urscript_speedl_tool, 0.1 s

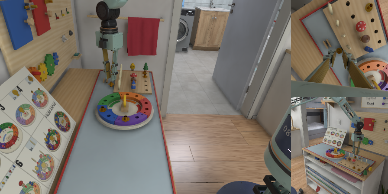R -169 475 988, 1 100 -1, 85 -1 -53, 29. Base. Camera 557, 3 52 85, 100 -6 0

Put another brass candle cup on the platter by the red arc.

speedl(in_tool([0.000, -0.010, 0.009, 0.00, 0.00, 0.00]), a=5)
rq_move(214)
set_base([0.000, 0.000, 0.00])
